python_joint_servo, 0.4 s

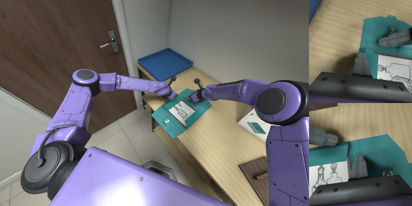R joints 120 -8 8 78 68 -33 89, 636 -37 19, 32 52 -79, 86 -51 1, 0. L joints 92 35 70 97 47 46 37, 614 55 32, 56 -33 -76, -51 -86 0, 0. Torso joints 659. Base. Camera 115 25 587, 56 20 -80, 34 -94 0
right.servo_j([2.093, -0.138, 0.140, 1.358, 1.182, -0.568, 1.547])
right.gripper.move(0.000)
left.servo_j([1.614, 0.606, 1.224, 1.689, 0.813, 0.809, 0.650])
left.gripper.move(0.000)
torso.move(0.659)
base.move(0.000, 0.000, 0.000)

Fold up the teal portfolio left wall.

right.servo_j([2.056, -0.151, 0.133, 1.325, 1.179, -0.572, 1.564])
left.servo_j([1.644, 0.628, 1.223, 1.769, 0.786, 0.854, 0.687])
